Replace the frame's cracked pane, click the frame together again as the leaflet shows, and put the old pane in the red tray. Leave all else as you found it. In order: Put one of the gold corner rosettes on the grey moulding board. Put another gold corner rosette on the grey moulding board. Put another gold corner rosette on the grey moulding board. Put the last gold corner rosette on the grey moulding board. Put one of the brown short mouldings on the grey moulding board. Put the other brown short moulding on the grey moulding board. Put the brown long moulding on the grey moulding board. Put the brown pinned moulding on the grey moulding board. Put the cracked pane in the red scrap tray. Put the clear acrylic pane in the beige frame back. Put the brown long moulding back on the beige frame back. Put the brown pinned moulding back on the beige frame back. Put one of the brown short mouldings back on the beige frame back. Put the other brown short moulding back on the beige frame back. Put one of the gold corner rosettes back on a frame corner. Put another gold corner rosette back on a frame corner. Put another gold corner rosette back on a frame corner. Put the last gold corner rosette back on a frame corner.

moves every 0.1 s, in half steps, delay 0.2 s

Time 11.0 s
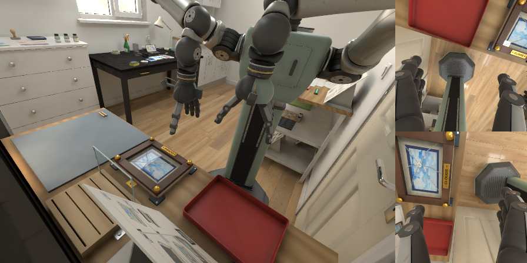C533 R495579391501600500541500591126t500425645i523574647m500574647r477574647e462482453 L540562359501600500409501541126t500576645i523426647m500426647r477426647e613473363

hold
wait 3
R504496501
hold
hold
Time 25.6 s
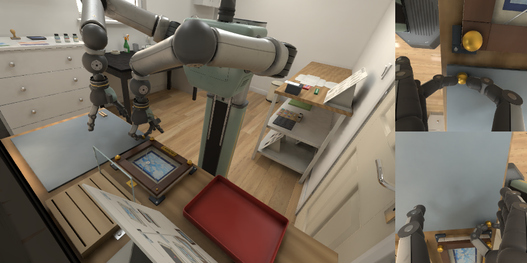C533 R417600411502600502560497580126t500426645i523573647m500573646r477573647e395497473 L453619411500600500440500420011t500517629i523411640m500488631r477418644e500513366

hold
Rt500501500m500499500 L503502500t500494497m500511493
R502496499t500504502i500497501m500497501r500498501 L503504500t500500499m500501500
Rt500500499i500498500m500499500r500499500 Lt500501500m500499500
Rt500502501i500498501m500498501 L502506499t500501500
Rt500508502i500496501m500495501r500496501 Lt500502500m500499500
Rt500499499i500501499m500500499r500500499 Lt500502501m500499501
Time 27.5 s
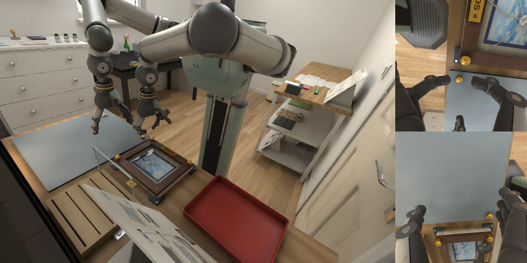C533 R426600404502600502560497580126t500427645i523571647m500571647r477571647e397496466 L463605403499600500446499416032t500525629i523398630m500476631r477398630e510505357

R588498438498500501500 L580498441499484498500
R590498436 L580500441499484498500
R587498436 L579500442500484500500
R589500435 L579498439500482500500e595500457
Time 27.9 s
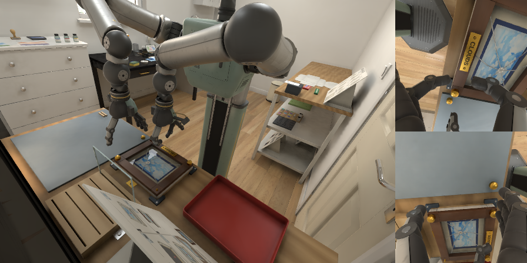C533 R444600390501600502560498580126t500427645i523571647m500571647r477571647e406495446 L480605390500600500458500409032t500525629i523398629m500476631r477397629e526504344

R587500436 L579498439499482498500e595498465
R588502438 L579500442499484498500e597500471
R572510449 L565508454500488500500e582504481
R544526472 L539518472500492500500e548514488
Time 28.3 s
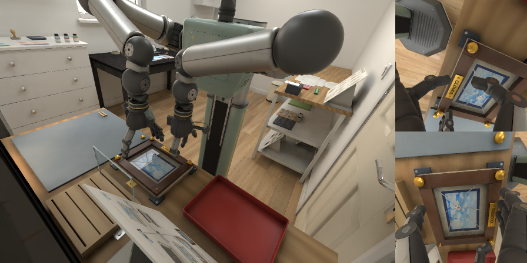C533 R466600374501600502560497580126t500427645i523571647m500571647r477571647e422497424 L499605375500600500471500404032t500525629i523398629m500476631r477397629e552504333

R517528490 L518520487499496498500
R502514499 L503510498499498498500
hold
hold
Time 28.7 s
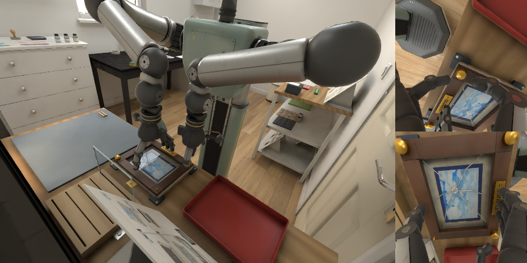C533 R472605370501600502560497580126t500427645i523571647m500571647r477571647e427501419 L505609370500600500475500403032t500525629i523398629m500476631r477397629e558506331

hold
hold
hold
R495500503 L498498504
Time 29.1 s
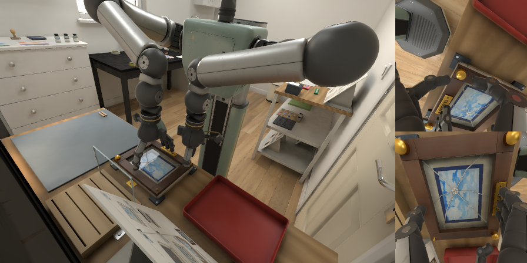C533 R472605370501600502560498580126t500427645i523571647m500571647r477571647e427501419 L505609370500600500475500403032t500525629i523398629m500476631r477397629e558506331

hold
hold
hold
R500504503 L500510503t500499500m500502500
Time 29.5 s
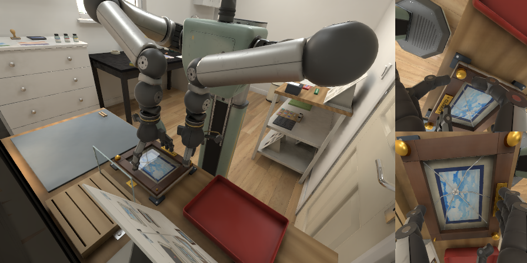C533 R471605370501600502560498580126t500427645i523571647m500571647r477571647e427501419 L505609371500600500475500403032t500525629i523398629m500476631r477397629e558506331

R500512503 L500522503t500495500m500505500
R500514503 L500522503t500492500m500509500
R500510503 L501514502t500489500m500511500
R500508503 Lt500490500m500505500
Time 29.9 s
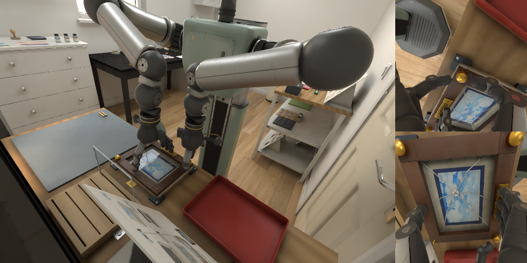C533 R471607370501600502560497580126t500427645i523571647m500571647r477571647e427502419 L505612371500600500475500403027t500524629i523398629m500479631r477397629e557508331

R500508503 Lm500505500
R501510504 L500498503t500500497i500502502m500509495r500502502
R501514504 Lt500495493i500506505m500518488r500505504
R501516504 Lt500490490m500524482r500506505
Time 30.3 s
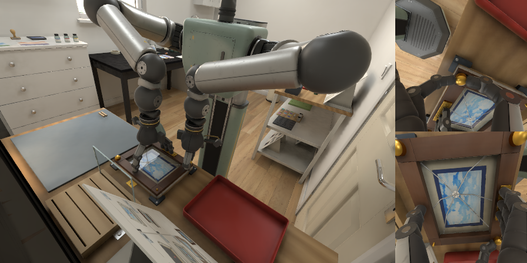C533 R471608370502600502560497580126t500427645i523571646m500571646r477572646e427503418 L505613371500600500475500403014t500517630i523398629m500485632r477397629e557509331

R501518504 Li500506505m500521486r500506505
Rr500499501 Lt500486492i500506505m500522486r500506505
Ri500499501m500499501r500498501 Li500507505r500506505
Li500507505r500507505
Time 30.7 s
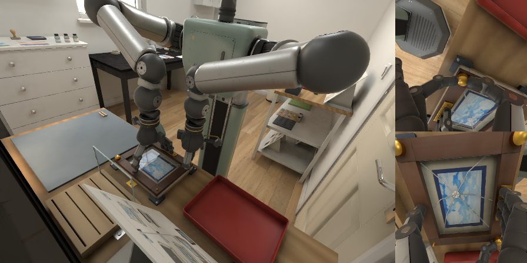C533 R471608370502600502560497580126t500427645i523572646m500572646r477572646e427504418 L505613371500600500475500403012t500518628i523404634m500488629r477403634e557509331

Lt500486492i500507504r500507504
Rt500501500i500498501 Li500507504r500507504
Li500506504r500507504
Rr500497501 Li500506503r500507504
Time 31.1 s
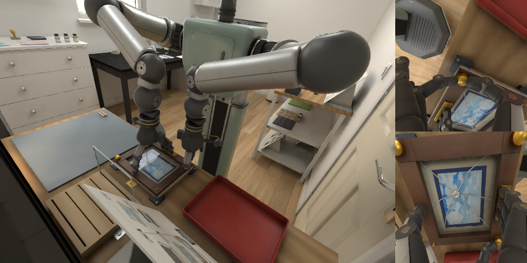C533 R471608370502600502560497580126t500427645i523572646m500572647r477572646e427504418 L505613371500600500475500403012t500517628i523412640m500488630r477412640e557509331

Rt500501501m500498501 L500496500
Ri500497501 L500492500i500502501r500505502
L500488500i500503501m500523485
L500484500i500503501m500522485r500503501
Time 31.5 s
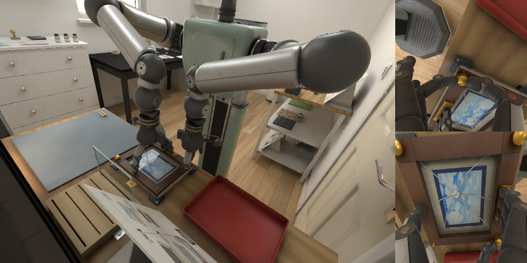C533 R471608370502600502560497580126t500427645i523572647m500572647r477572646e427504418 L505613371500600500475500403012t500517629i523419644m500488630r477419644e557509331

Rr500497501 L498484501
Ri500497501 L500488503t500488492i500502501m500521486
Rt500502501 L500490503t500488493m500520487
Rr500496502 L500488500t500489493
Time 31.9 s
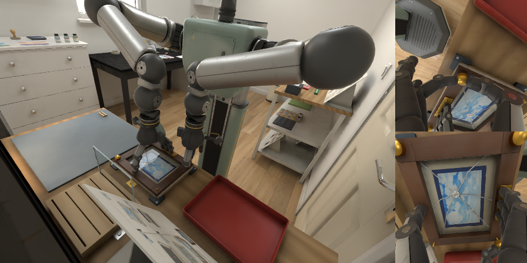C533 R471608370502600502560497580126t500427645i523572647m500571647r477572646e427504418 L505610371500600500475500403012t500517628i523422645m500488631r477422645e558508331

L500488500
L501488502
Ri500496501m500498500r500496501 Lm500519488
hold
